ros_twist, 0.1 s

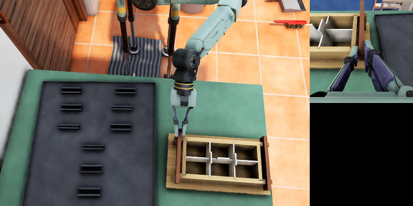R 805 164 121, 78 1 -63, 0 -100 -1, 11. Base. Camera 1089 78 1048, -38 -1 -93, -7 100 2

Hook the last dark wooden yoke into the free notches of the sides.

twist: {linear: {x: 0.001, y: 0.004, z: -0.005}, angular: {x: 0.00, y: 0.00, z: 0.00}}
gripper: {position: 0.000}
cmd_vel: {linear: {x: 0.000, y: 0.000}, angular: {z: 0.00}}
